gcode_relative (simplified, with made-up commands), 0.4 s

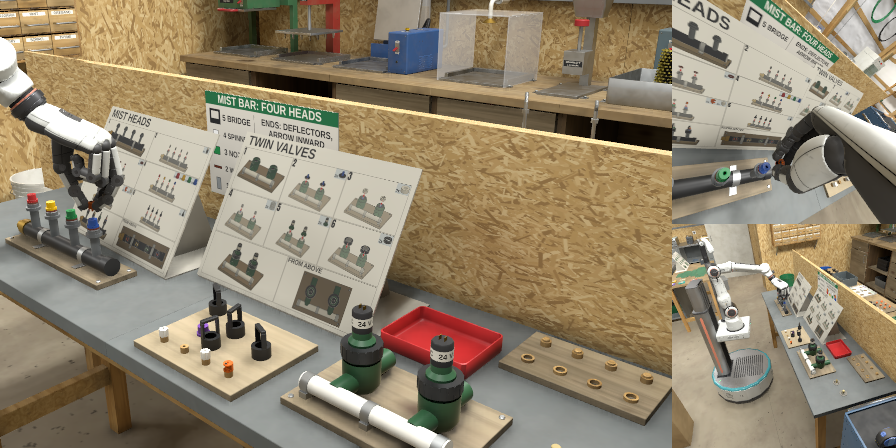R 538 53 160, -1 -3 -100, 90 -44 0, 5, tips 22 52 177, 33 77 178, 9 78 178, -14 59 84, -30 58 76. Base. Camera 95 -1225 581, 59 73 -35, 77 -63 0

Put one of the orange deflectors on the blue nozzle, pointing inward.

G91 G1 X1.0 Y11.9 Z-5.6 A0.0 B0.1 C-0.6 S0.0
